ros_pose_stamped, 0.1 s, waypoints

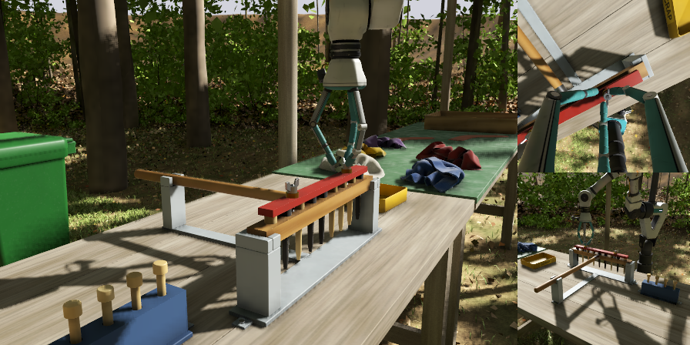R 192 -630 191, 0 0 -100, -93 37 0, 25, tips 0 -19 200, 17 9 199, -16 10 199. Base. Camera 636 206 369, -29 -93 -21, -95 30 -1
pose: {position: {x: 0.1915, y: -0.6296, z: 0.1914}, orientation: {x: 0.562, y: -0.827, z: -0.001, w: 0.000}}
gripper: {position: 0.0251}
thumb: {thumb_x: 0.0000, thumb_y: -0.0190, thumb_z: 0.1995}
index: {index_x: 0.0165, index_y: 0.0093, index_z: 0.1994}
middle: {middle_x: -0.0164, middle_y: 0.0095, middle_z: 0.1989}
base: {forward: 0.0000, left: 0.0000, turn_left: 0.000}

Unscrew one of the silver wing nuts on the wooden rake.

pose: {position: {x: 0.1926, y: -0.6251, z: 0.1919}, orientation: {x: 0.763, y: -0.647, z: -0.001, w: 0.000}}
gripper: {position: 0.0248}
thumb: {thumb_x: 0.0000, thumb_y: -0.0193, thumb_z: 0.1998}
index: {index_x: 0.0159, index_y: 0.0074, index_z: 0.1991}
middle: {middle_x: -0.0163, middle_y: 0.0127, middle_z: 0.1993}
